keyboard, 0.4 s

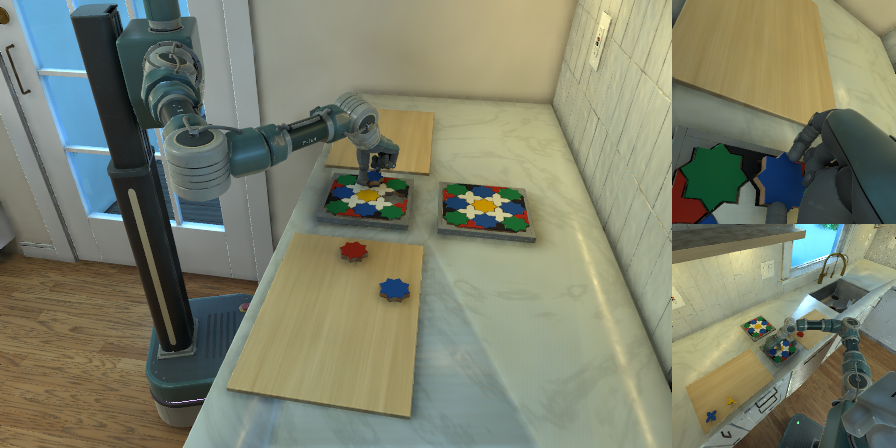R 77 579 1015, 1 100 0, 53 0 85, 26, tips 16 19 107, 16 75 108, 7 45 63, -10 42 56, -22 41 51. Base. Camera 610, -1 57 82, 100 1 0

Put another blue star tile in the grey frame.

> d1 f9 w1 x15
